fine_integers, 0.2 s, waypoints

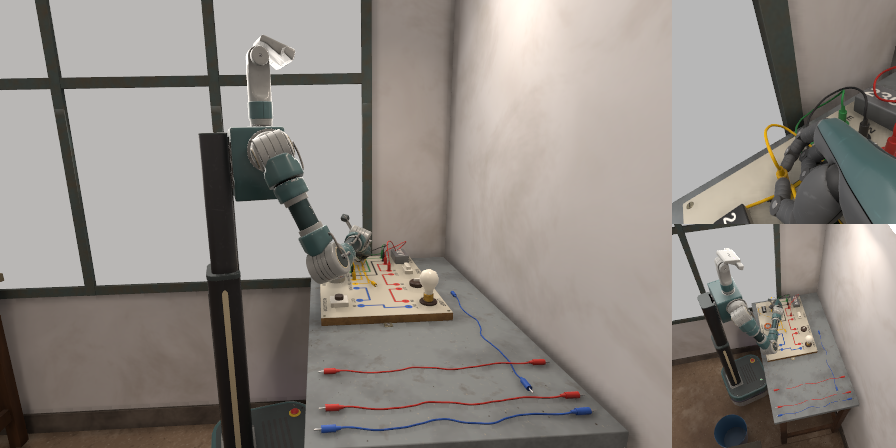R 394 187 854, -33 64 -69, 89 46 0, 1, tips 17 36 107, 19 58 109, 6 45 62, -10 43 55, -22 42 50. Base. Camera -75 -1246 1323, 27 94 -22, 96 -28 -2
39360,18685,85441,-12435,-20490,-5387,81,1708,3552,10664,1941,5778,10859,618,4488,6224,-1049,4282,5540,-2201,4185,5033,0,0,0

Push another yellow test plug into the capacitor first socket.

39349,18770,85132,-12435,-20484,-5387,0,1829,4474,10155,2061,4882,10362,617,4554,6154,-1020,4350,5541,-2137,4143,5081,7,-14,-2
